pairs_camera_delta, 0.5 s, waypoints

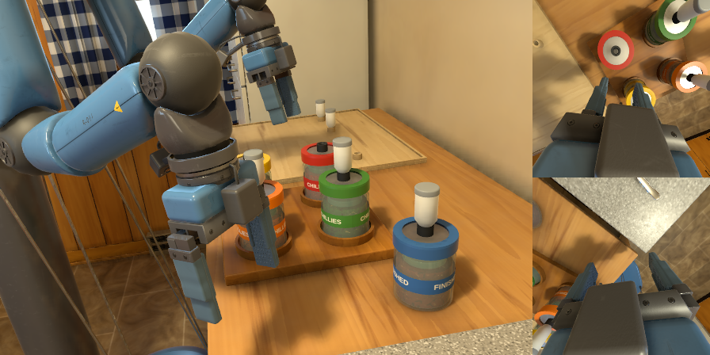R -30 111 475, 22 93 31, -57 38 -73, 94. L 36 -120 821, 31 92 24, -50 38 -78, 46. Base. Camera 410, -10 -91 -39

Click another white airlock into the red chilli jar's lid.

R: position x=+0 y=+0 z=+0 | L: position x=+60 y=-45 z=+182 rotation rx=-1.0 ry=-21.0 rz=-6.7 grip=+2 | base forward=+0 left=+0 turn_left=+0.0
